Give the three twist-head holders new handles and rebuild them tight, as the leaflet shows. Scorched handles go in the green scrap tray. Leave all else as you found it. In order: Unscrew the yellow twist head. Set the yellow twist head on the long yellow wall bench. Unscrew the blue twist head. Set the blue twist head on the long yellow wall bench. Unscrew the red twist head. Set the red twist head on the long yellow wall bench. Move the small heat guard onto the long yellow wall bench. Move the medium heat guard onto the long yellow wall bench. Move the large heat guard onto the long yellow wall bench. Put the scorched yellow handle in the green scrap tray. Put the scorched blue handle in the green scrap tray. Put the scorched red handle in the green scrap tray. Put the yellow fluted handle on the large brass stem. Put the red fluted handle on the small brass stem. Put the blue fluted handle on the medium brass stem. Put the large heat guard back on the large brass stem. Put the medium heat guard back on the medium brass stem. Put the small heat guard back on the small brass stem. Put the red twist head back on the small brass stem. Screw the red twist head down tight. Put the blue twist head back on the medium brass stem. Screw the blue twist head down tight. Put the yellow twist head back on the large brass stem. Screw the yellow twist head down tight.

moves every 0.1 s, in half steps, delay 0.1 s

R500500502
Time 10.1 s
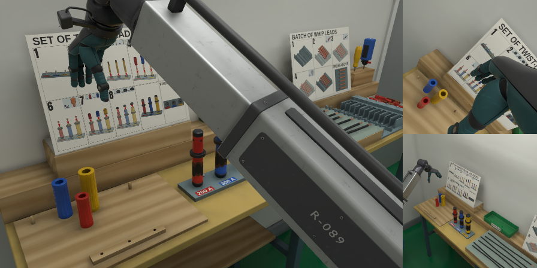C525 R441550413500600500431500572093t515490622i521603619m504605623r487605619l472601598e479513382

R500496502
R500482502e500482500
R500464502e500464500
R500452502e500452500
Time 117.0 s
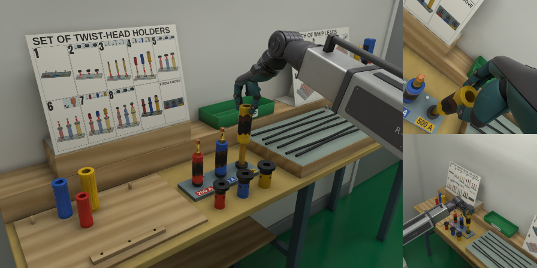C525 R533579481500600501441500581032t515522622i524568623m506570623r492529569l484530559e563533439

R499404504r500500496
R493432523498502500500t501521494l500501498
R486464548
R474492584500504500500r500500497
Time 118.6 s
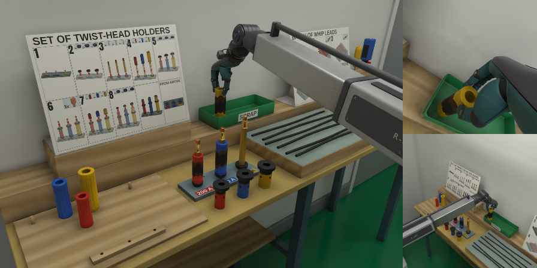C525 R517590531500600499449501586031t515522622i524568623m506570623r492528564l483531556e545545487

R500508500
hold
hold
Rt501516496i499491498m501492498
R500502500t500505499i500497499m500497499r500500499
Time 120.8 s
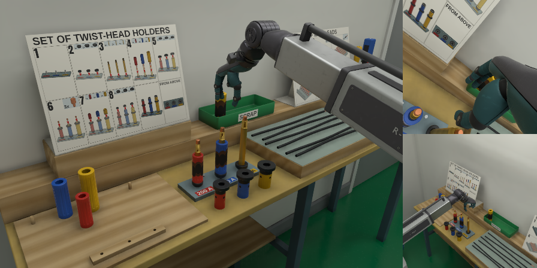C525 R518579479500600501443500583054t515513622i524582623m506582623r492531578l482532570e550536436

R481550448498496500500
R484574468
R490586483
R495588493
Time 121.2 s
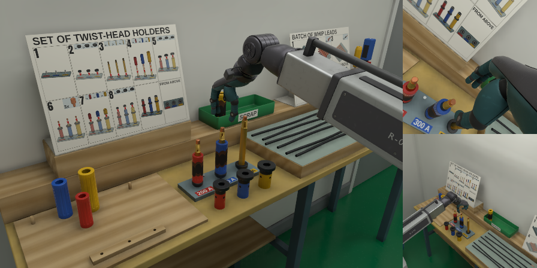C525 R515588469500600500442500581054t515513622i524582623m506582623r492531578l482532570e548544429

R500582496
R500568500
R500554502
R500532502
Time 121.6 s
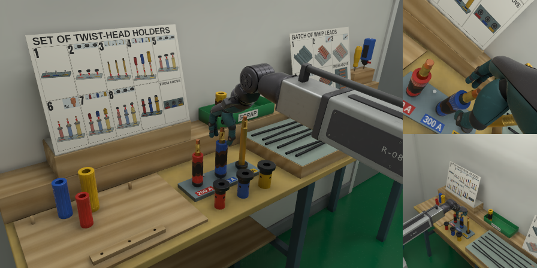C525 R514607468500600500442500581054t515513622i524582623m506582623r492531578l482532570e548560428

hold
hold
hold
Rt500503500m500496500
Rt500505500i500498500m500494500
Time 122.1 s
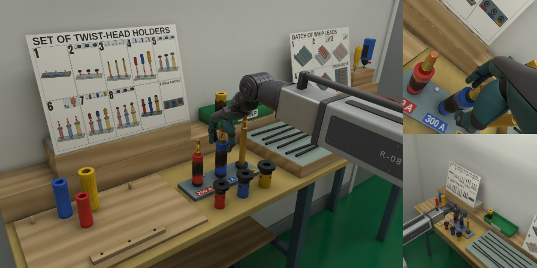C525 R514609468500600500442500581054t515513622i524582623m506582623r492531578l482532570e548561428

Rm500494500
Rm500494500
Ri500499500m500494500
Ri500499500m500494500
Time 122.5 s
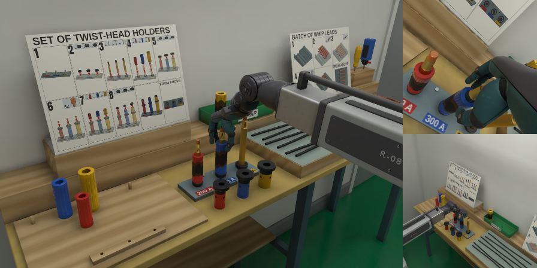C525 R514609468500600500442500581045t515517622i524580623m506575623r492531578l482532570e548561428

Rt500502500m500494500
Ri500499500m500494500
Rt500505500m500494500
Rt500505500m500498500
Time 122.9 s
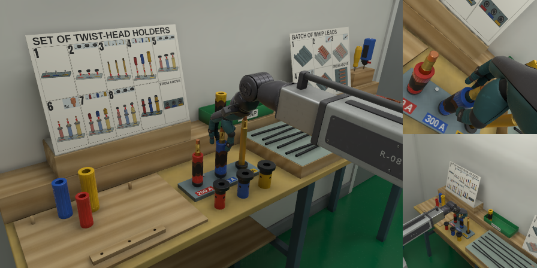C525 R514609468500600500442500581039t515519622i524579623m506568624r492531578l482532570e548561428

Rt500506500i500504500m500499499
Rt500505499i500502500m500495498
Rt501511497i499497500m500490497r500499496l501500498
Rt502518494i499491499m500486495l501499496
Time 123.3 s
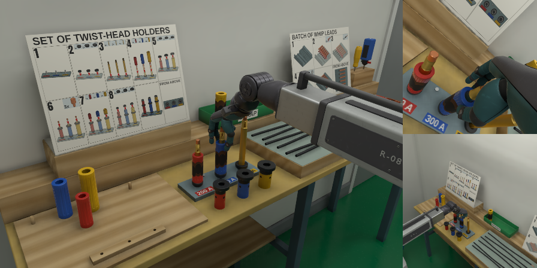C525 R514609468500600500442500581036t515523622i524581623m506567624r492531578l482532569e548561428

R500488500t501519494r500499496
R500464500t501521494i500492499m500483494r500499496l501499496
R498434500t501520494r500499496l502500496
R498406502t501519494r500499496
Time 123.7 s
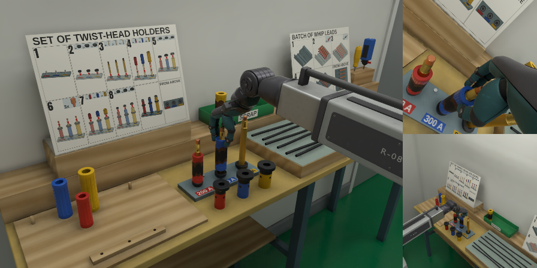C525 R515602468500600500442500581029t516524622i523570622m507567624r492530573l483531564e548555428

R498390502r500499496l501500496
R498382502
R498390502m498482493r500499496l500500497
R500406502r500499496l500500497
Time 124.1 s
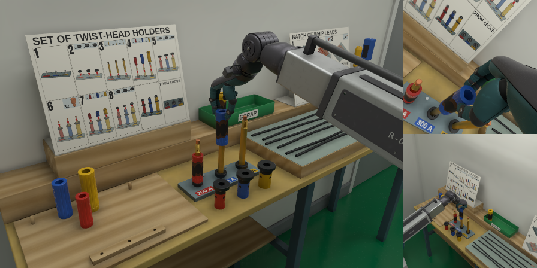C525 R514581468500600500442500581029t516525622i523570622m508567624r492529569l484531560e548541428

R504426514
R510442535498504500500r500500496
R520452564498510500500
R530450593500516500500
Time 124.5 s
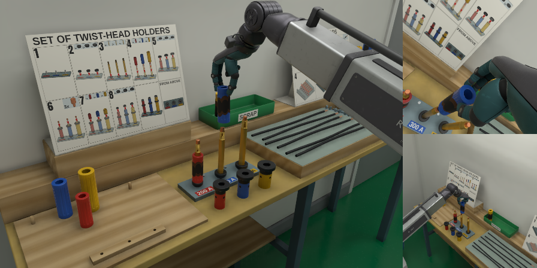C525 R517565475500600499444500583028t517525622i523571622m506566624r492528565l483531557e548524435

R536446612500518500500
R539444622500520500500t498518495i500498500r500501498
R538446626502520500500
R534450627502520500500
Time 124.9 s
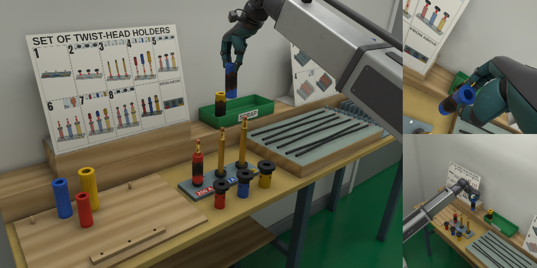C525 R524553500500600499456501590028t516525622i523570623m506566624r492529564l483531557e551513457

R526456628502518498500
R516462625502516500500
R506488614502514500500
R502528596502512500500
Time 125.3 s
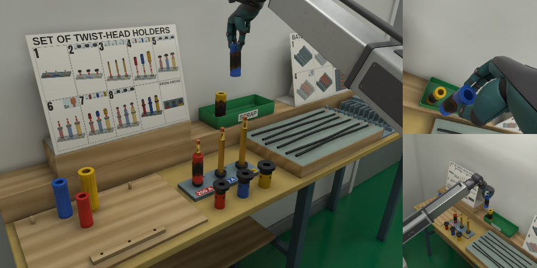C525 R528546522500600499466501594028t516525622i523570623m506566624r492529564l483531557e551506475

R499566571502508500500
R498588547502504500500
R499600526502504500500
R500600516
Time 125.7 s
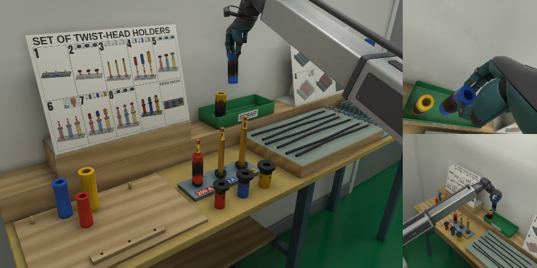C525 R528560536500600499471501596028t516525622i523570623m506566624r492529564l483531557e549515489

R499594508
R500590504
R500588502
R500588500
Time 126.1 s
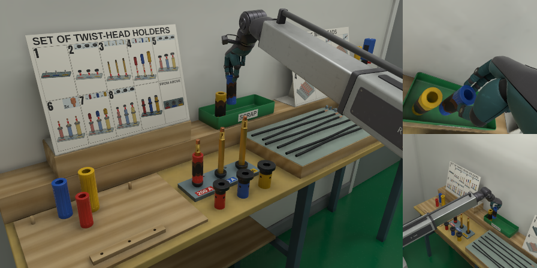C525 R528582538500600499472501596028t516525622i523570623m506566624r492529564l483531557e549537490

R500580500
R500560500
R500534500
R500514498
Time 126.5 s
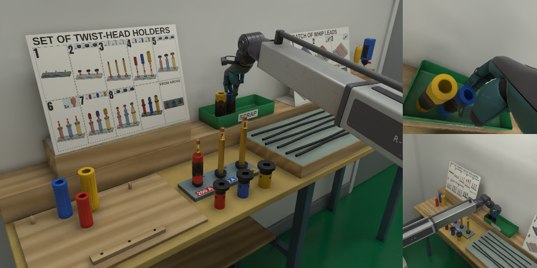C525 R528595538500600500472500596028t515525622i523570623m506566624r492529564l483531557e549549490

hold
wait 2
Rt499509498i500499500m500491497
Rt501500500i500501500m501500500r500500499
Rt500499500m500501500r500500499
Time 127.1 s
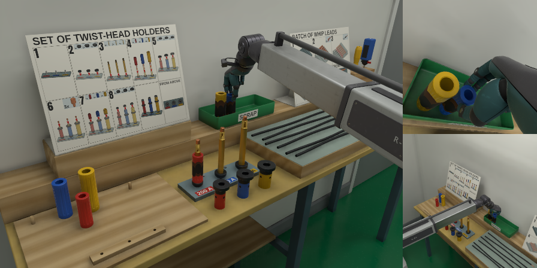C525 R528595538500600500472500596028t515525622i523570623m506566624r492529564l483531557e549549490

Rr499500500
Rt500499500i500501500m499501500r499500500
R498494500i500502500m500501500r500500499
R500478500t500495499i500505500m500505499r500500501l500500501
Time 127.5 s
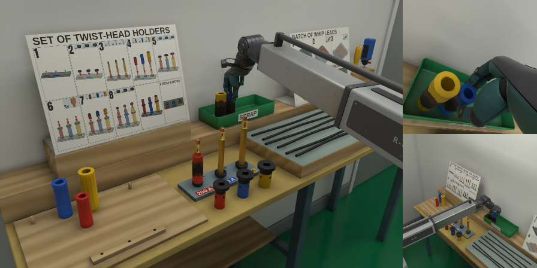C525 R528596538500600500472500596031t516523622i523571623m506568624r492529565l483531557e549549490

R500458498t500493500i500509501m500510499r500500503l500500502
R496444482500498500500t500493500i500510500m500512499r499501509l500500508
R487442461500496500500i500506500m500508499l500499508
R479458426500492500500r499501506l500501509
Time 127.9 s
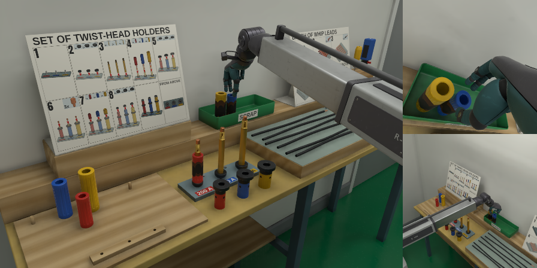C525 R527587536500600500471500596049t515516622i523581623m506579623r492529571l483531562e548540486

R469482395500488500500i500499500r500502504
R465498377500486500500i500498500r500501503l500502504
R464506371498486500500m500499500r500501502
R462510370498486500500l500501502
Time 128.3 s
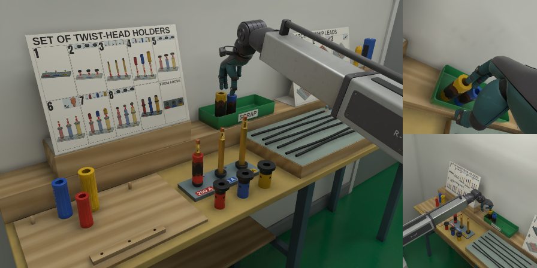C525 R522583517500600501464499593052t515515622i523581623m506581623r492531577l482531568e546538470

R460512370498484500500l500501502
R458512370498484498500
R454512373498484498500
R448512375498484500500l500500501
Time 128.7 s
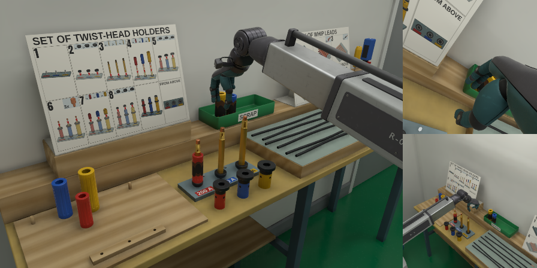C525 R514585489500600500455500589051t515514622i523581623m506580623r491532578l482532570e543541446

R443512382498484500500
R443514400498486500500
R448522420498488500500
R461546444498490500500
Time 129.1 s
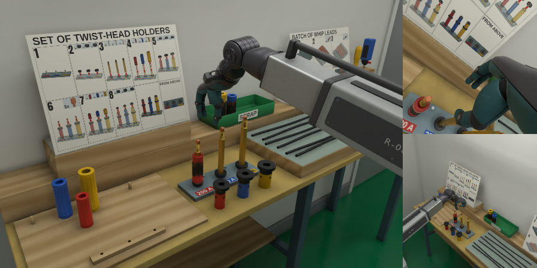C525 R503588465500600501445500584051t516515622i523581623m506580623r491532578l482532570e537543425

R473572463
R486586482498496500500
R493584493
R498572498
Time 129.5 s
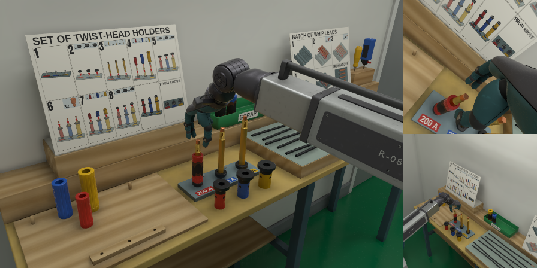C525 R497601455501600500441500581051t516515622i523581623m506580623r491532578l482532570e533554418

R500556500
R500530502
hold
R500500502
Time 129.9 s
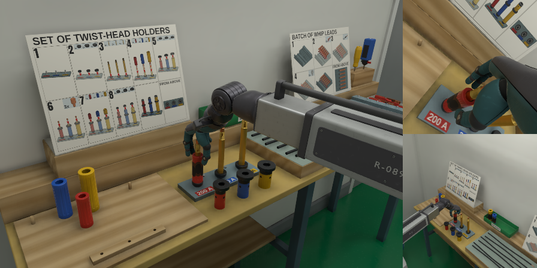C525 R497613455501600500441500581051t516515622i523581623m506580623r491532578l482532570e533564418

hold
Rt499501500i500498500m500499500
Rt499504500i500495500m500495500
hold
Ri500495500m500495500
Rt500502500i500495500m500495500
Ri500495500m500495500
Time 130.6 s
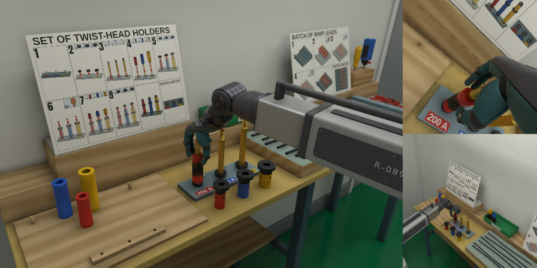C525 R497613455501600500441500581041t515518622i523575623m506574623r491532578l482532570e533564418

Rt500502500i500495500m500496500
Rt500505500i500495500m500496500
Rt500505500i500495500m500496500
Rt500505500i500495500m500496500
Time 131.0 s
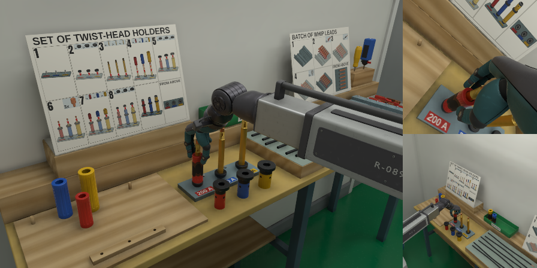C525 R497613455501600500441500581034t515520622i523569623m506569623r491532578l482532570e533564418

Rt500505500i500495500m500495500
Rt500505500i500494499m500501500
Rt500504499i500498499m500498499
Rt501512497i499495499m500494498r500499497l501500498
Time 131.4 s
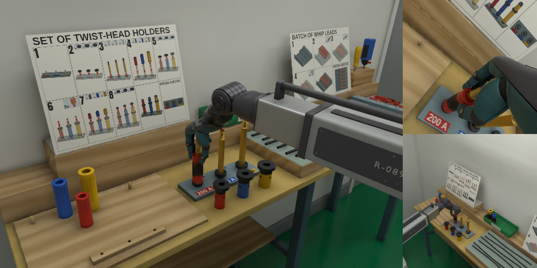C525 R497613455500600500441500581026t515524623i524564623m506567623r491532578l482532570e533564418

Rt502515495i499493498m500491497r500499496l502499496
Rr500499496
R500498502i499492499r500499496l502499496
R500482502t501514496r500499496l501499496
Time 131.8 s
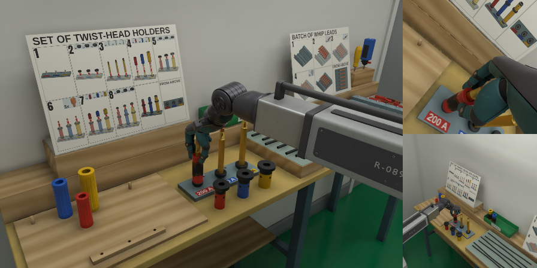C525 R497613455501600500441501581024t515526622i524564623m507566623r492531575l483531567e533564417

R500460502r500499496l501499496
R500436502r500499496l501499496
R500418500r500499496l501500497
R500406502t501517495i499492498m499491497r500499496l500500497
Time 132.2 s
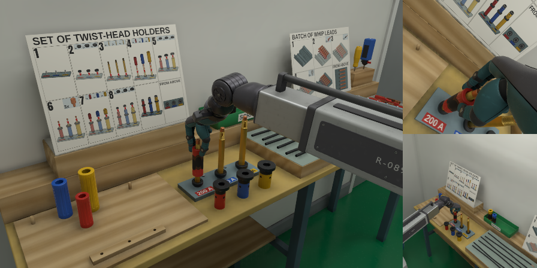C525 R497605455500600500441500581024t515526622i524563623m507566623r492529571l484530562e533558418

R500402502t502519494i498491498m499490496r500499496
R500404502t502520493i498490497m499489496r500500496l500501498
R500408504r500500496
R508420519500502500500
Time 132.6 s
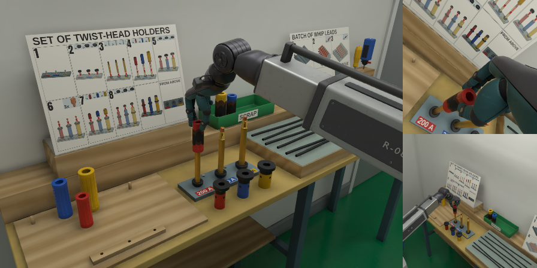C525 R497582455500600500441500581023t515526622i524563623m506566623r492529566l483531558e533537418

R517436538500506500500r500500497
R533460570500510500500
R547478601500512500500
R557488620500514500500
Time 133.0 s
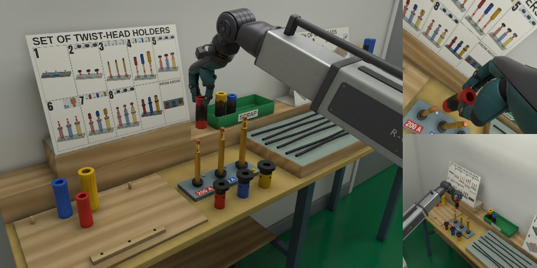C525 R502570466500600500445500584023t515526622i524563623m506566623r492529565l483531557e536528430

R560490626500516500500
R560490628500516500500
R560488628502516500500
R560488628502518500500
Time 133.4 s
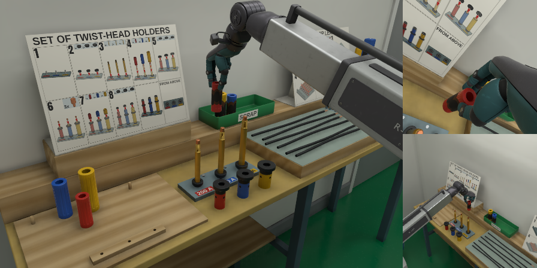C525 R514568492500600499454501589023t515526622i524563623m506566623r492529564l483531557e543525452

R560488628502518500500
R560490628502516500500
R560490626502516500500
R557490620502516500500
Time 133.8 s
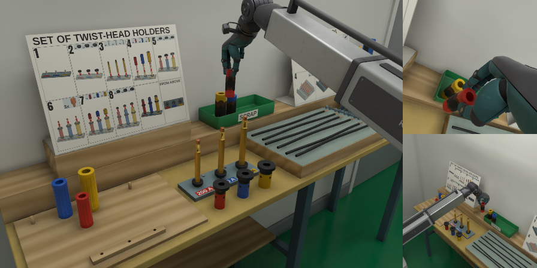C525 R525566515500600499464501593023t515526622i524563623m506566623r492529564l483531557e549523470

R552492610502514500500
R541502588502512500500
R528518563502508500500
R517550540502506500500
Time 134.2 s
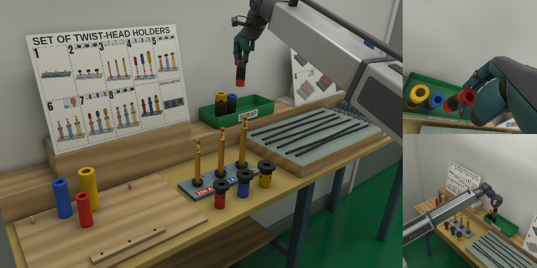C525 R536564538500600499474501596023t515526622i524563623m506566623r492529564l483531557e555521491

R511580525t501520494
R505594511
R503592506
R500590502
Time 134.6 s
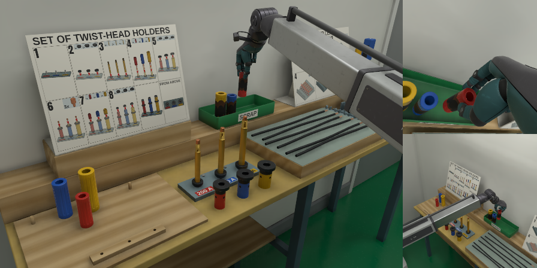C525 R539581545500600500476500597023t515526622i524563623m506566623r492529564l483531557e557538496

R500586500500502500500
R500570498
R500548498
R498524500
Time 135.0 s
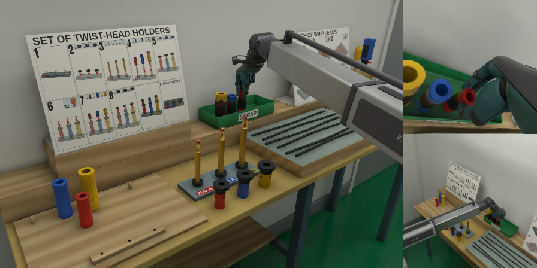C525 R539597545500600499477501597023t515526622i524563623m506566623r492529564l483531557e557550496

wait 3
Rt500510497i499495499m500495498r500500499
R500502500t500501500i500501500m500501500r500500499l500500499
Rt500499500r499500500l500500499
Rr499500500l500500501
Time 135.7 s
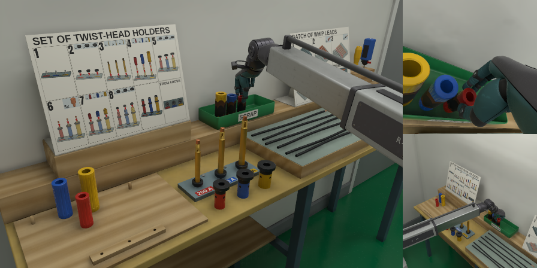C525 R539599545500600500477500597026t515525622i524565623m506567623r492529564l483531556e557552495

Rt500499500i500501500m500501500r500500501l500500501
R500496500r501500500
R500480500t500496500i500505500m500505500
R498458498t500493500i500510500m500508500r500500504l500500506
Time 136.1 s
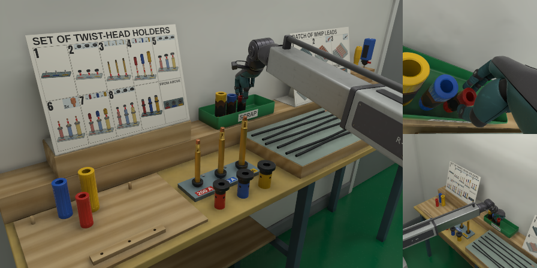C525 R539599545500600500477500597029t515523622i524566623m506568623r492529565l483531557e557552495

R493432491500498500500t500491500i500513500m500511500r499502509l500500509
R485414476500494500500t500492500i500512500m500510500l500499508
R469432443500490500500r499501506l500501506
R453462415500486500500t500498500r500501503l500502504
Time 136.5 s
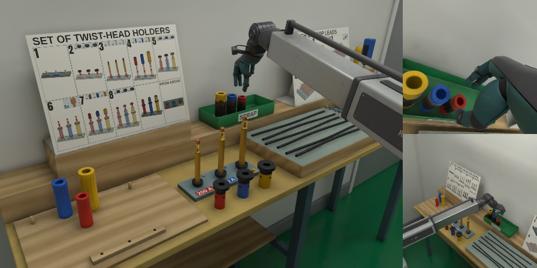C525 R535583539500600500473500596053t515513622i524581623m506581623r492530574l482531566e555538490

R442490394500482500500r500501503l500502504
R435510381500480500500r500501502
R434518377498480500500
R432520377498478500500l500500502
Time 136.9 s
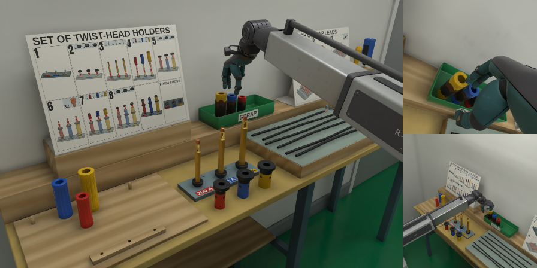C525 R524583518500600501462499593054t515513622i524582623m506582623r492531578l482532569e550538474

R432518377498478500500
R432520375498480500500
R429520380498480500500
R423520383498478500500
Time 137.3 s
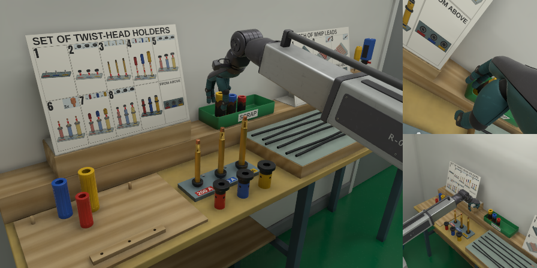C525 R509587488500600501447500585054t515513622i524582623m506582623r492531578l482532570e540543446

R415520388498476500500
R408520395498476500500
R399520404498476500500
R392520411498476502500
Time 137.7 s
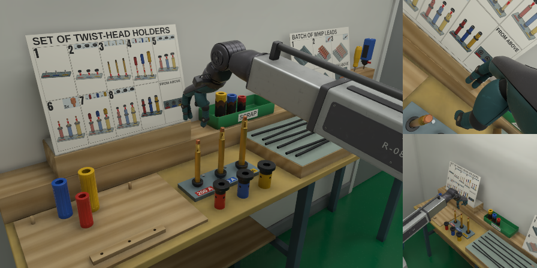C525 R493591468500600500435500576054t515513622i524582623m506582623r492531578l482532570e531545433

R387520419498478502500
R382522428498478500500
R377522435498476500500
R375520437498476502500
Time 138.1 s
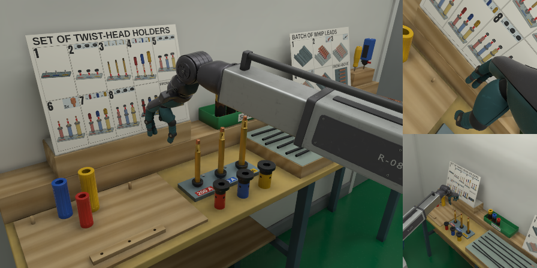C525 R469595451501600500423501564054t515513622i524582623m506582623r492531578l482532570e514549421

R375520437500476502500
R375520437500478502500
R379520438498478502500
R390518445498480502500
